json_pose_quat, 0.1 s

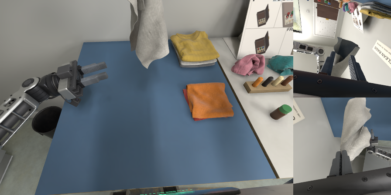R 466 -29 551, 43 34 -84, -89 1 -45, 2. L 437 98 239, 14 -98 17, 99 14 0, 34. Base. Head -5 55. Camera 112 -6 546, 57 -5 -82, -9 -100 0
{"right": {"position": [0.466, -0.029, 0.551], "rotation": [0.281, -0.702, 0.654, -0.044], "gripper": 0.002}, "left": {"position": [0.437, 0.098, 0.239], "rotation": [0.577, 0.423, 0.487, -0.501], "gripper": 0.034}, "base": [0.000, 0.000, 0.000], "head": [-0.088, 0.959]}

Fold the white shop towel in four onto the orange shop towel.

{"right": {"position": [0.469, -0.029, 0.566], "rotation": [0.282, -0.701, 0.654, -0.045]}, "left": {"position": [0.435, 0.078, 0.241], "rotation": [0.609, 0.390, 0.463, -0.513]}}
